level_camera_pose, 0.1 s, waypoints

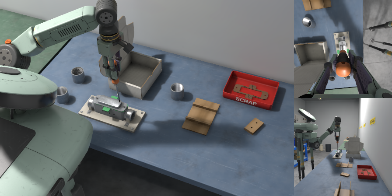R -161 989 1082, 0 100 -1, -53 0 -85, 31. Base. Camera 1249, -3 72 69, 100 5 0
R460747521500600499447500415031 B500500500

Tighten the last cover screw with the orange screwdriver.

R458747521500600499471500404000 B500499500
